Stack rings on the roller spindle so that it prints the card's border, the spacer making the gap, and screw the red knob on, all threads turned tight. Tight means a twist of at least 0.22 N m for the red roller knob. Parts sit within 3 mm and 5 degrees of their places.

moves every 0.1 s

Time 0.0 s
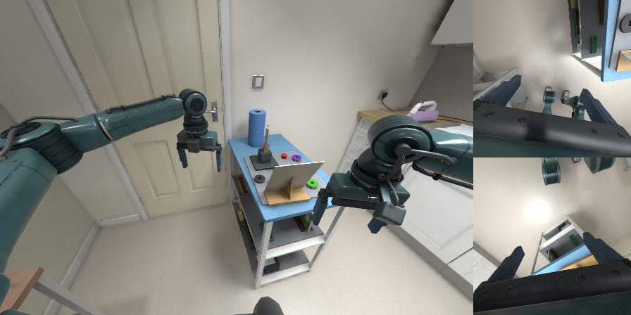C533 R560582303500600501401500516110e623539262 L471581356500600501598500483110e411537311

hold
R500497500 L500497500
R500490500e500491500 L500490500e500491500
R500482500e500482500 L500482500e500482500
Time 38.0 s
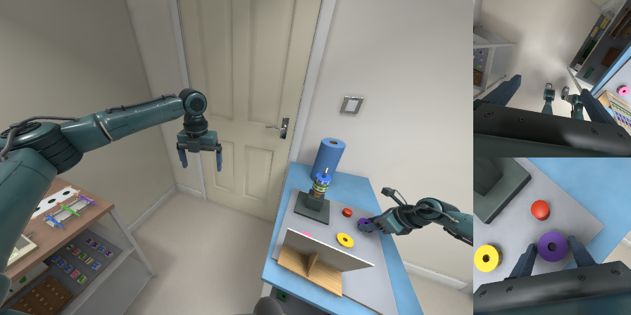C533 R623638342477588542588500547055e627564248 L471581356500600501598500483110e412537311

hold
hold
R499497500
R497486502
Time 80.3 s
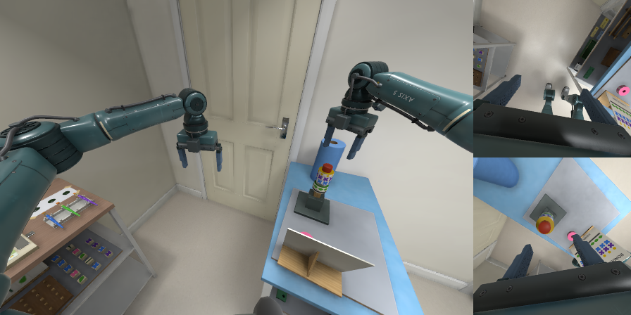C533 R580566358500600500542500409075e597529286 L471581356500600501598500483110e412537311

hold
hold
hold
hold
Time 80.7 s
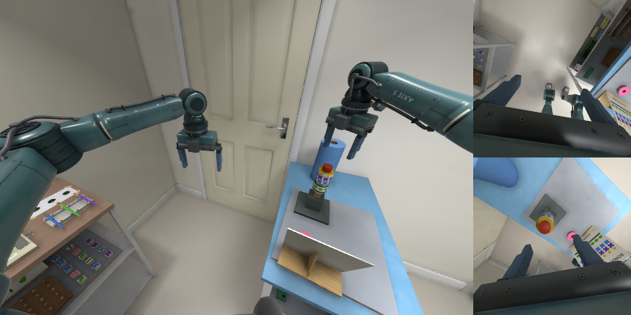C533 R580566358500600500542500409075e597529287 L471581356500600501599500483110e411537311

done
